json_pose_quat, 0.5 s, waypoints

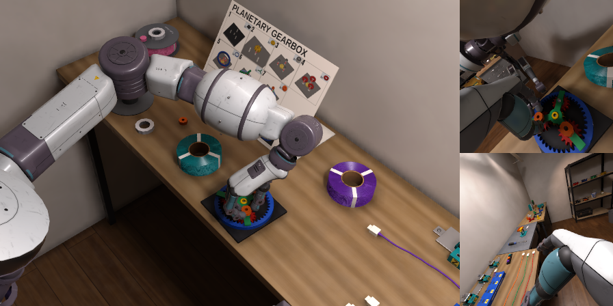R 647 -414 272, 77 14 -62, 16 -99 -2, 119, tips 21 -14 152, 30 130 154, 6 130 155. L 696 138 58, 0 -1 -100, 100 -1 0, 19, tips 21 -39 153, 35 -78 155, 9 -78 153. Base. Camera 318 -625 1143, 27 63 -72, 92 -39 0
{"right": {"position": [0.647, -0.414, 0.272], "rotation": [0.044, -0.898, -0.070, -0.432], "gripper": 0.119, "thumb": [0.021, -0.014, 0.152], "index": [0.030, 0.130, 0.154], "middle": [0.006, 0.130, 0.155]}, "left": {"position": [0.696, 0.138, 0.058], "rotation": [0.003, 0.709, 0.705, -0.004], "gripper": 0.019, "thumb": [0.021, -0.039, 0.153], "index": [0.035, -0.078, 0.155], "middle": [0.009, -0.078, 0.153]}, "base": [0.000, 0.000, 0.000]}

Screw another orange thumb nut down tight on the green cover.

{"right": {"position": [0.647, -0.412, 0.274], "rotation": [0.044, -0.898, -0.070, -0.433]}, "left": {"position": [0.696, 0.141, 0.059], "rotation": [0.007, 0.243, 0.970, -0.001], "gripper": 0.031, "thumb": [0.021, -0.033, 0.153], "index": [0.033, -0.084, 0.155], "middle": [0.009, -0.084, 0.154]}}
